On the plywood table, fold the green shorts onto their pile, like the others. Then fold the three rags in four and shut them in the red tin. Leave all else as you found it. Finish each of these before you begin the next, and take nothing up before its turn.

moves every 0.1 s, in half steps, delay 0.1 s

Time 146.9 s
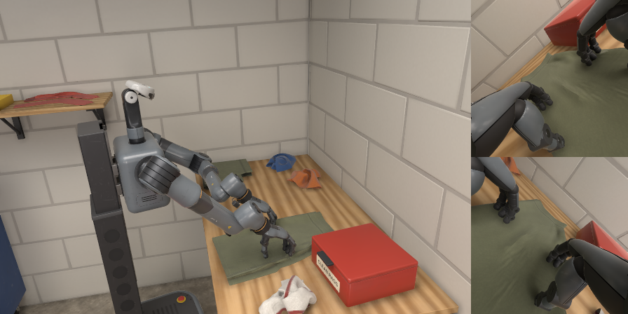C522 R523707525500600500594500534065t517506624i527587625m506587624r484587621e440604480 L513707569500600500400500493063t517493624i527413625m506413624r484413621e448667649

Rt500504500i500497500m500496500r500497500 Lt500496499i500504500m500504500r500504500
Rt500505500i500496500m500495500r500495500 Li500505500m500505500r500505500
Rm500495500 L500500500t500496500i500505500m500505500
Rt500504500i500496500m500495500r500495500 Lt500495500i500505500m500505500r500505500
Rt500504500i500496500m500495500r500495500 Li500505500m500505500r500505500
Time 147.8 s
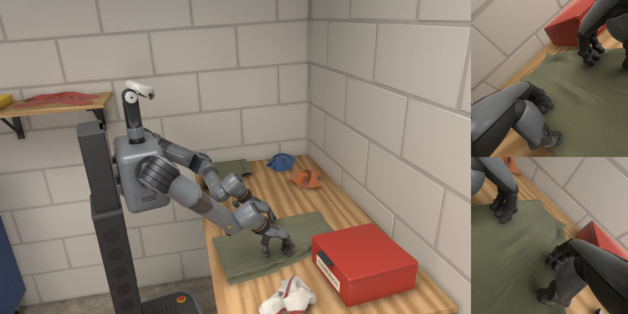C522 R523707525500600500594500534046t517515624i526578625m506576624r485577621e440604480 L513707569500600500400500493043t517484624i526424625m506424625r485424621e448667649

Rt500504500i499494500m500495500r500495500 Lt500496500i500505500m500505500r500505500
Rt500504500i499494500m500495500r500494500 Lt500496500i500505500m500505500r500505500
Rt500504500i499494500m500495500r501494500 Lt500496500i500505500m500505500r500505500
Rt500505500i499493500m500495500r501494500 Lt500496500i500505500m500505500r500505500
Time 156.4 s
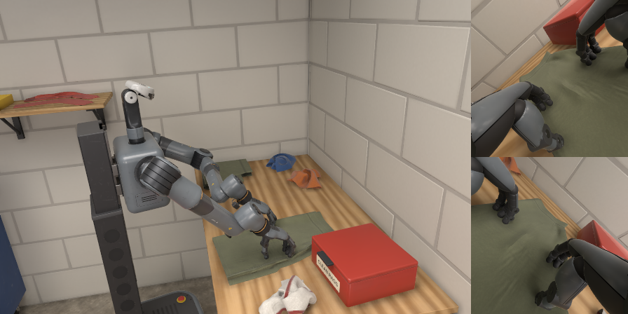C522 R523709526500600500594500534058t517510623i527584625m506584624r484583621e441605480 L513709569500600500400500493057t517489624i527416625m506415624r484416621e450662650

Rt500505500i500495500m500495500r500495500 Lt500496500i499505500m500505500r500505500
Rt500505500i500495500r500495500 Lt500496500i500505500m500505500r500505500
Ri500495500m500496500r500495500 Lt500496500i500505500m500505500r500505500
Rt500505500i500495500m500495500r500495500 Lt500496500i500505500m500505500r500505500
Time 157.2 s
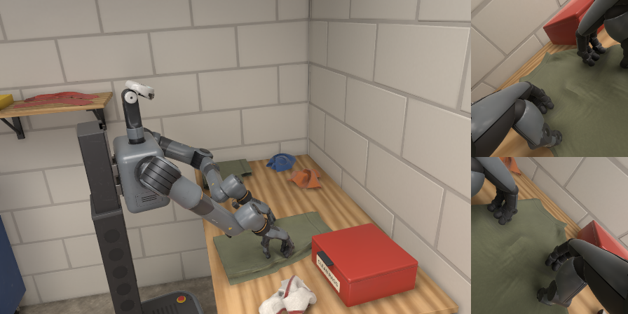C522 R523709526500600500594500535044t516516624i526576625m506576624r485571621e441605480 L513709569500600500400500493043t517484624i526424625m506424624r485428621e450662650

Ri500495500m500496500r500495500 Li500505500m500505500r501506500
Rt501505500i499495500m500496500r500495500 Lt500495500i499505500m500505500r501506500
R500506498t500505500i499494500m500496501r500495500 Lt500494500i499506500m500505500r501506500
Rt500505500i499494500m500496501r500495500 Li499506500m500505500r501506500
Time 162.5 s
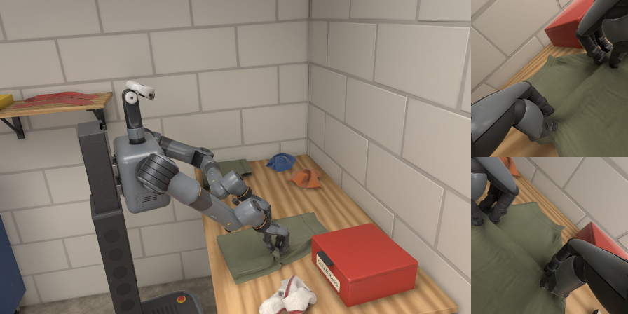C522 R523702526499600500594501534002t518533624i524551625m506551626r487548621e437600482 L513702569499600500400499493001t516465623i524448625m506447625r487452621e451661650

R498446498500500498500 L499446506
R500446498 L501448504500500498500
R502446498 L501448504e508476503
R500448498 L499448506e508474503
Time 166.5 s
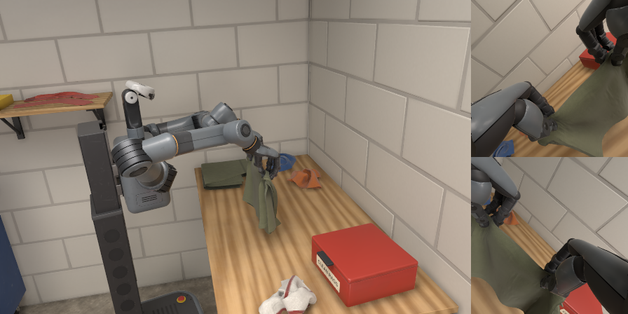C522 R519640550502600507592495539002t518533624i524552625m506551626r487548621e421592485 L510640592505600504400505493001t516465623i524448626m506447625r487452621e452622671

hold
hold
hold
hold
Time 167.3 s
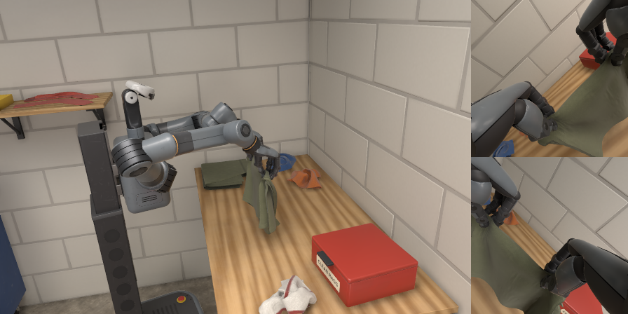C522 R519640550503600507592495539002t518533624i524552625m506551626r487548621e421592485 L510640592505600504400505493001t516465623i524448626m506447625r487452621e452622671

hold
hold
hold
hold
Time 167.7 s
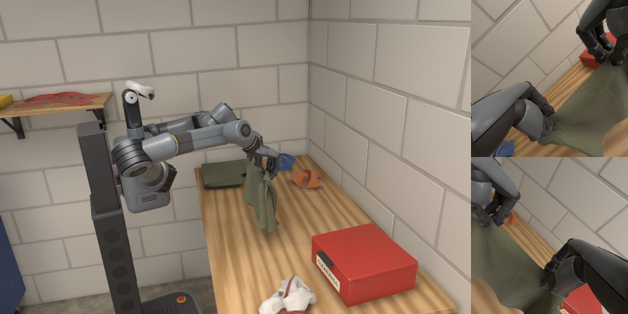C522 R519640550503600507592495539002t518533624i524552625m506551626r487548621e421592485 L510640592505600504400505493001t516465623i524448626m506447625r487452621e452622671

hold
hold
hold
hold
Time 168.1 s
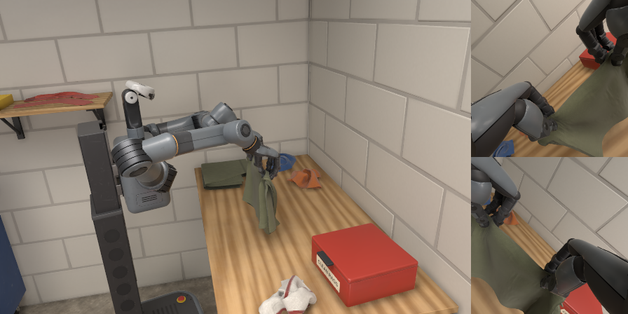C522 R519640550502600507592495539002t518533624i524552625m506551626r487548621e421592485 L510640592505600504400505493001t516465623i524448626m506447625r487452621e452622671

hold
R500494532502500498500 L499496538502500498500
R499492565504500497500 L500494573504498497500e477504556
R497494583504498499500 L500494591504498497500e470506565
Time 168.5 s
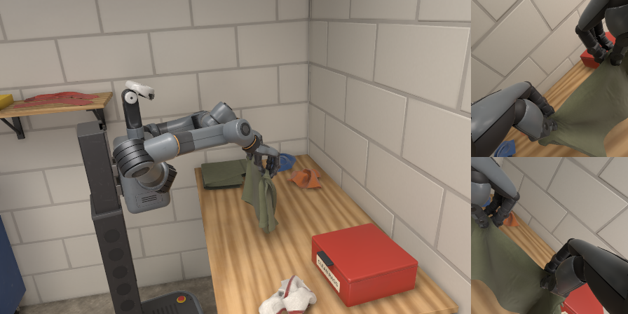C522 R519639556503600508592494539002t518533624i524552625m506551626r487548621e425592485 L510640599506600505400506493001t516465623i524448626m506447625r487452621e450622676

R499494585504498499500 L500494591504498497500e468506561
R498494579504500497500 L502494587504498497500e464508561
R498494577506500497500 L501494583506498497500
R498494575506500499500 L499494583506498497500
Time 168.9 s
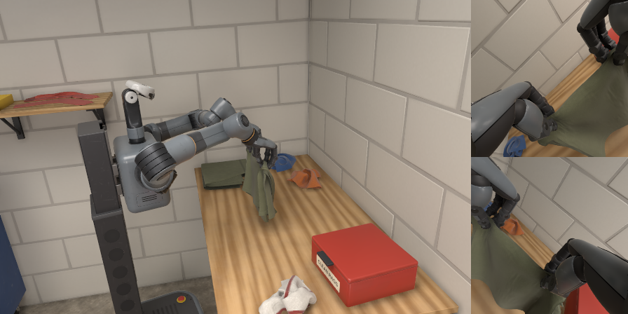C522 R519639574504599511592492539002t518533624i524552625m506551626r487548621e443599484 L511638617508599507401509492001t516465623i524448626m506447625r487452621e443624689

R500492575506500499500e643628511 L499494585
R504492576506500497500e633614541 L501494585504498497500
R501492581504500497500 L500494587506498497500
R497492581504500497500 L498494589506498497500
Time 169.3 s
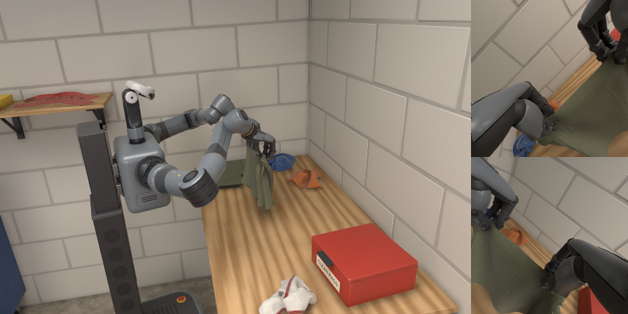C522 R519638591505599515592490539002t518534624i524552625m506551626r487548621e471622490 L511638634510599509401511491001t516465623i524448626m506447625r487452621e434626699

R495492581504500497500 L498494589506498497500m500515492
R496492579506500497500 L498494587506498497500
R498492579506500497500 L500494587504498497500i498528486
R500494579506500497500 L500496587504498497500e450496531
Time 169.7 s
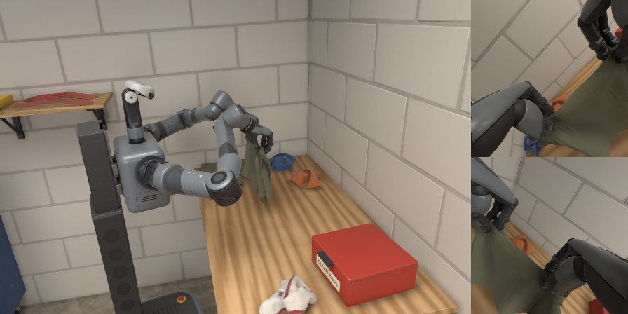C522 R519637608506598518591487539002t518534624i524552625m506551626r487548621e485628506 L511637651512599512401513490001t516465623i524448626m506447626r487452621e425628707

R499496581 L500496589506496497500
R498496579504498497500 L500498589506496497500t507460479
R498496579506498499500 L500498589506498497500
R500498579506498499500 L502498587506498497500
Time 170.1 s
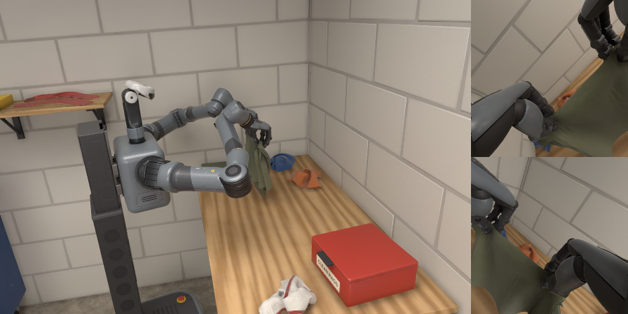C522 R519636626506597521591485539002t518534624i524552625m506551626r487548621e493630522 L511636669513598515402515489001t516465623i524448625m506447626r487452621e415628712

R500500579506498497500 L502500587506496497500
R500498579506498497500 L502500589506496497500
R501498581506500497500e511494567 L500500589506498497500
R501498581506500497500e507488566 L500500587506498497500
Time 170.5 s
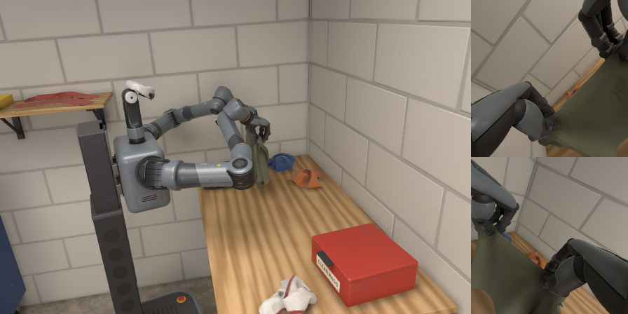C522 R519637644507597525590483539002t518534624i524552625m506551626r487548621e496630537 L512637687515597518402517488001t516465623i524448625m506447626r487452621e407628716

R500498579506498499500e503494566 L502500589506496497500
R500498577506498499500e499498567 L502500587506498497500e469496508
R502500578e497496567 L502500587506498497500
R500496579506500497500 L500498589506496497500
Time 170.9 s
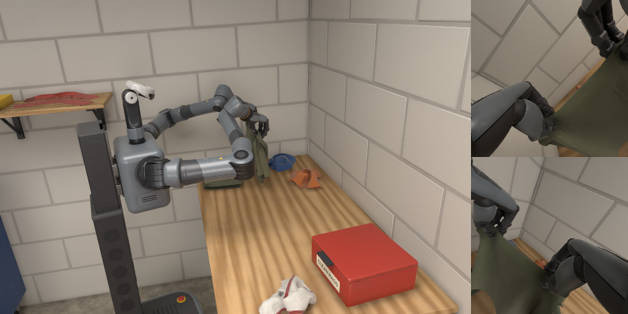C522 R520637661508596528590482540002t518534624i524552625m506551626r487548621e497628552 L513637704516596521403519487001t516465623i524448625m506447626r487452621e400628717

R500498575506498497500 L499500585506496497500
R500498548 L500500557
Ri498473486 L499500524m500516492
hold
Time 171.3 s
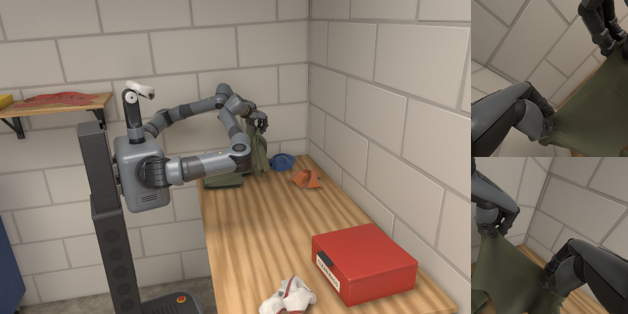C522 R519637673508595529589480540002t518534624i524552625m506551626r487548621e495628561 L513637716517596523403520486001t516465623i524448625m506447626r487452621e398628718

hold
hold
Lt507459479
R502496498
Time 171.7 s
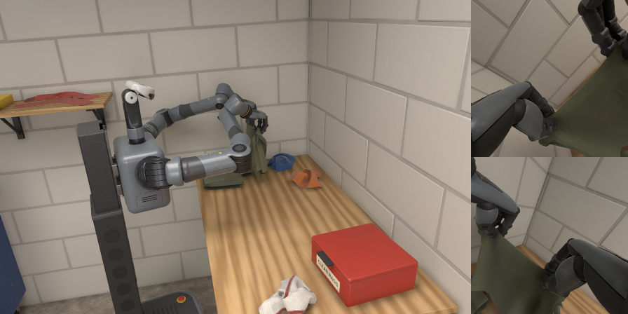C522 R520637672508595530589479540002t518534624i524552625m506551626r487548621e495628561 L513637716517596523403521486001t516465623i524448625m506447626r487452621e398628718

hold
Lm500516491
hold
hold
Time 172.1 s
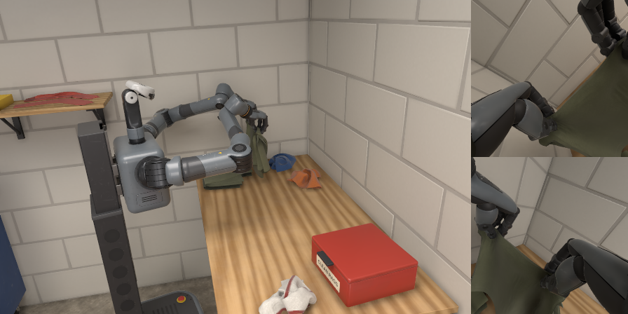C522 R520637672508595530589479540002t518534624i524552625m506551626r487548621e495628561 L513637715517596523403521486001t516465623i524448625m506447626r487452621e398628718

hold
hold
hold
hold
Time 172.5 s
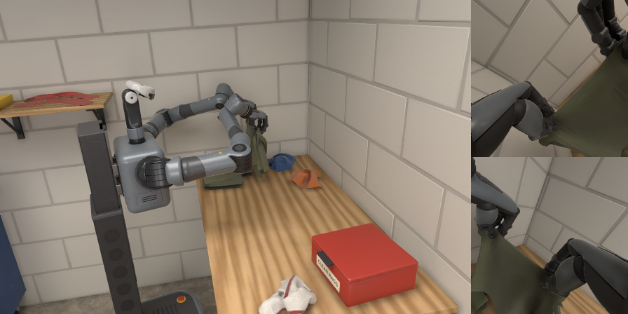C522 R520637672508595530589479540002t518534624i524552625m506551626r487548621e495628561 L513637716517596523403521486001t516465623i524448625m506447626r487452621e398628718

hold
hold
hold
hold
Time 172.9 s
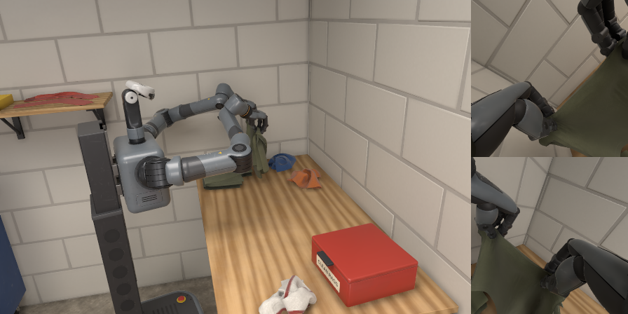C522 R520637672508595530589479540002t518534624i524552625m506551626r487548621e495628561 L513637716517596523403521486001t516465623i524448625m506447626r487452621e398628718

hold
hold
hold
hold
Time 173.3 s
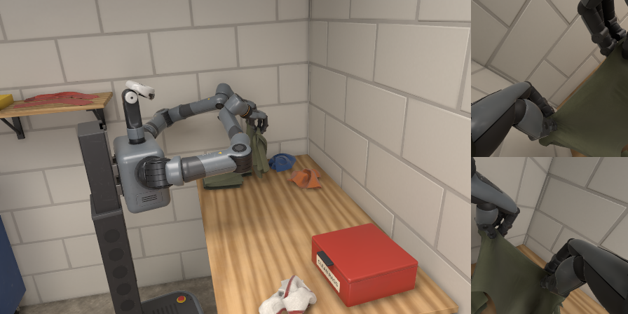C522 R520637672508595530589479540002t518534624i524552625m506551626r487548621e495628561 L513637716517596523403521486001t516465623i524448625m506447626r487452621e398628718

hold
hold
hold
hold
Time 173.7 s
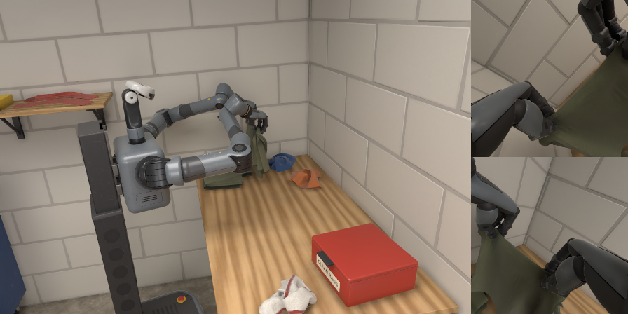C522 R520637672508595530589479540002t518534624i524552625m506551626r487548621e495628561 L513637716517596523403521486001t516465623i524448625m506447626r487452621e398628718

hold
hold
hold
hold
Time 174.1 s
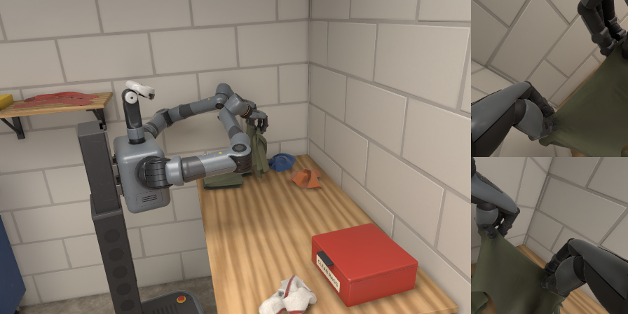C522 R520637672508595530589479540002t518534624i524552625m506551626r487548621e495628561 L513637716517596523403521486001t516465623i524448625m506447626r487452621e398628718

hold
hold
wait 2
Le504508499
Le512534500
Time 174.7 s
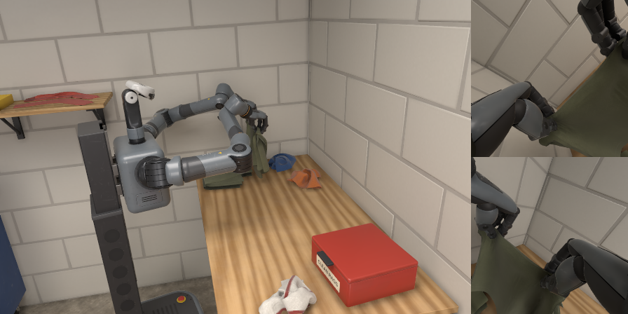C522 R520637672508595530589479540002t518534624i524552625m506551626r487548621e495628561 L513637716517596523403521486001t516465623i524448625m506447626r487452621e398629718

Re501498494 L499498504e526558495
Le531570490
L499498506e534566485
Le539566479
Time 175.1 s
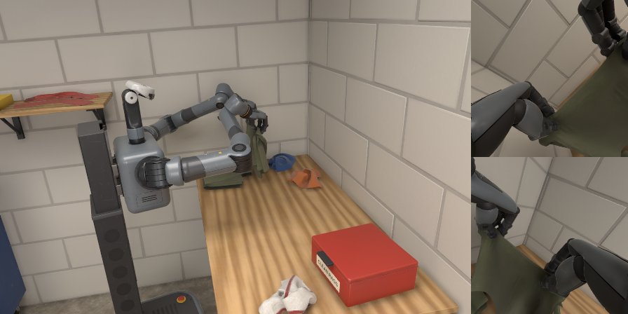C522 R520637672508595530589479540002t518534624i524552625m506551626r487548621e495628561 L513637715517596523403521487001t516465623i524448625m506447626r487452621e405641716

L497498504e543568472
L497500504502498500500e544568466
L497500506e547560461
Le549554457
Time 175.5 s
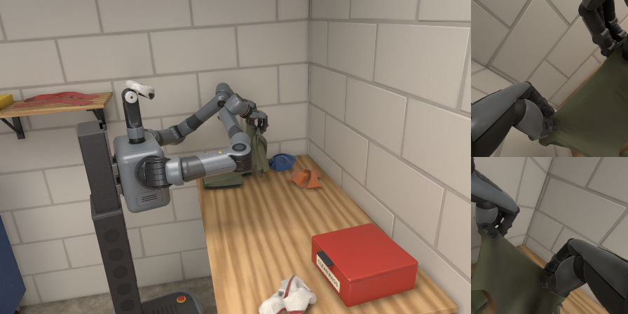C522 R520637672508595530589479540002t518534624i524552625m506551626r487548621e495628561 L513637715518596523403521487001t516465623i524448625m506447626r487452621e414655709

Le539540462
hold
L497498506
hold
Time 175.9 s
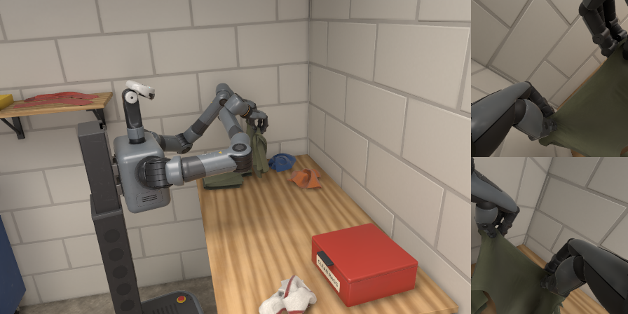C522 R520637672508595530589479540002t518534624i524552625m506551626r487548621e495628561 L513637715517596523403521487001t516465623i524448625m506447626r487452621e419660704

hold
hold
hold
R502498514502502500500 L497500523
